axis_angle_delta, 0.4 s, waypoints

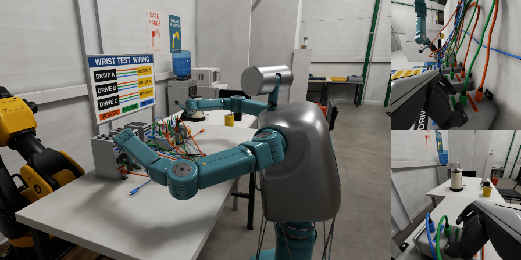R 748 -333 98, 65 -2 -76, -4 -100 -1, 15, tips 17 26 107, 17 68 108, 6 44 66. L 718 266 92, 71 -4 -71, 2 100 -4, 13, tips 18 -27 107, 17 -67 108, 6 -44 66. Base. Camera 29 1038 530, 39 -87 -30, -92 -40 -2

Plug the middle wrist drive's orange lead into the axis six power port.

right position: -7.1 -2.1 10.3; rotation: -0.52 0.60 0.61 12.7; gripper: 1.5; thumb: 0.0 -0.1 -0.1; index: 0.0 0.1 0.0; middle: 0.0 -0.1 0.8
left position: -4.3 2.1 3.1; rotation: 0.02 0.03 1.00 16.3; gripper: 1.3; thumb: 0.0 0.1 0.0; index: 0.0 0.1 -0.1; middle: 0.0 0.1 0.8
base: 0.0 0.0 0.0
